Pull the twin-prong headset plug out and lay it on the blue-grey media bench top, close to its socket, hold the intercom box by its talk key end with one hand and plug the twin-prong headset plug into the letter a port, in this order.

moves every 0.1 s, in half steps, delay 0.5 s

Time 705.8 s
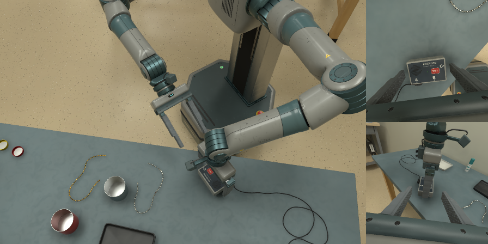C562 R508743364549547427417500445082e436707490 L525768339501600499444501583124e597660359

L500498502500500500460
L500498502500500500460
L500498502500500500460
L502496504500500500490
L502492502500498500490
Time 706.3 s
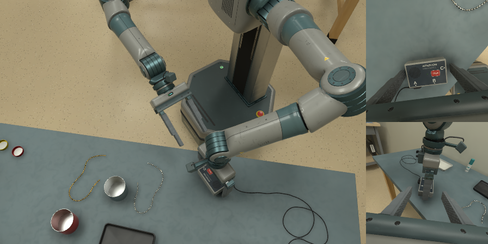C562 R509743365549547427417500444082e436707490 L525770339500600500444500583124e598661359

L504484500500492500490
L512472490500484500500
L525460475500472500500
L539458457500462500500
L550466446500456500500
L556478440500454500500
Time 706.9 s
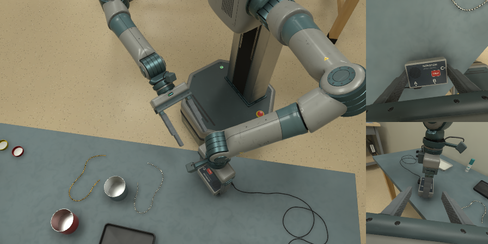C562 R509743365549547427417500444082e436707490 L525770339500600500444500583100e598661359

L558490438498454500500
L558500438498454498500
R500498504 L556510438498456498500
L552520446500458498500
L542528455498462500500
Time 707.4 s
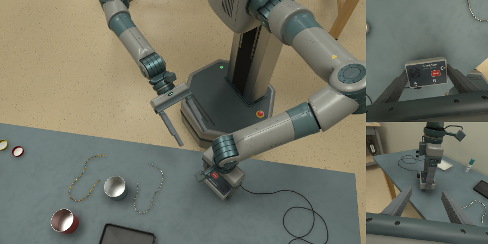C562 R509743365549547427417500444082e436707490 L532763331499600500426499567100e606661361

L529530471498470500500
L517524485498480500500
L508514494500488500500
hold
hold
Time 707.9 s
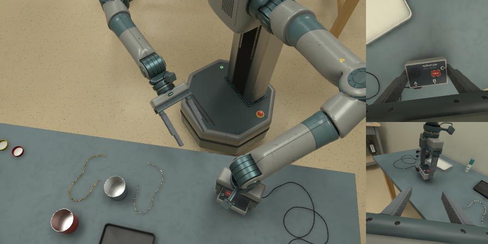C562 R508743365549547427417500444082e436707490 L543765318500600500408500539100e611666360

hold
L500498504500500500524
hold
hold
hold
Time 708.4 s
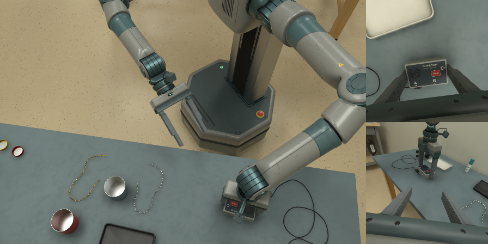C562 R508743365549547427417500444082e436707490 L546770315500600500404500528100e610667360

L502492504
L502474504e500488504
L502450504e502478508
L500414504e506464514
L502388504e507458518
L502380504e507454520
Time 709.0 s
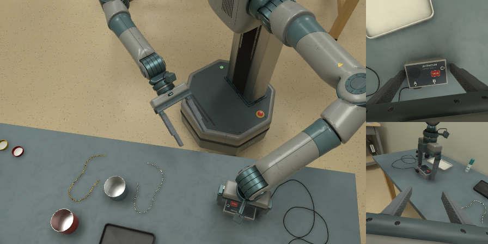C562 R509743365549547427417500444082e436707490 L546770315500600500404500528124e610667360

L502388504
L502410504
L502434502
L502460502
hold
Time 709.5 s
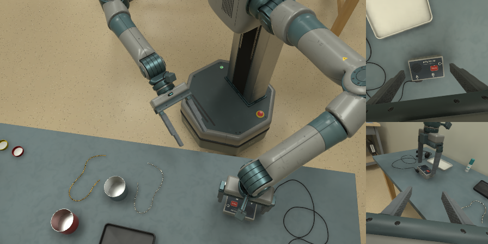C562 R509743365549547427417500444082e436708490 L546756315500600500404500528124e613660363

hold
hold
hold
L500496504
hold
